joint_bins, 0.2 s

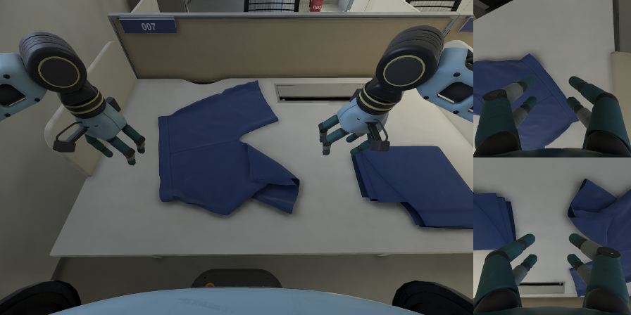R joints 89 67 -79 121 91 -96 -35, 421 -249 939, 9 -1 -100, 1 100 0, 49, tips 19 -33 131, 19 33 131, -19 33 131, -19 -33 131. L joints 89 70 -81 120 94 -97 -60, 408 273 929, 0 0 -100, 35 94 0, 49, tips 19 32 131, 19 -33 131, -19 -33 131, -19 32 131. Torso joints 619. Base. Head 0 55. Camera 126 0 1308, 57 0 -82, 0 -100 0

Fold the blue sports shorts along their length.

127 127 127 129 127 128 136 113 128 128 128 128 128 128 128 128 128 128 128 128 128 128 128 129 128 129 136 113 128 128 128 128 128 128 128 128 128 128 128 128 128 128 128 128 128 128
